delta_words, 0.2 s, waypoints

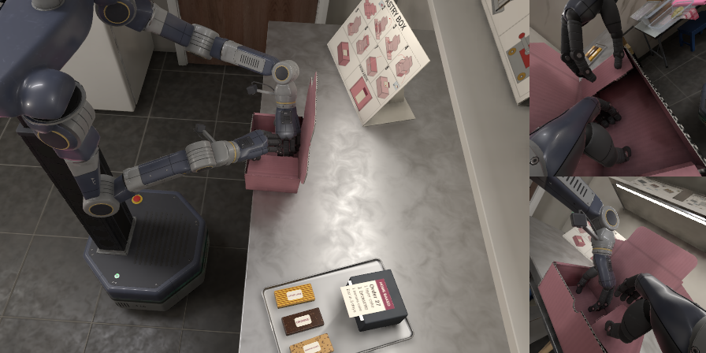R 24 1029 778, 43 86 26, 75 -50 42, 47, tips 15 18 124, 21 79 126, 4 79 125, -12 80 121, -27 82 109. L 75 1112 862, 1 100 1, -6 0 100, 50, tips 15 -14 125, 21 -79 126, 4 -81 126, -12 -80 121, -28 -82 109. Base. Camera 1130, 2 83 56, 100 -2 0

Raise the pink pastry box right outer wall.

R right 3 down 24 near 1 tipnear 2 ccw 2 tipleft 4 open 3t502498500i500500500m500499499r500500500l499500500 L down 11 away 4 tipaway 2 close 2t500499500i500499500m499505500r500500500l500501500 B501500500
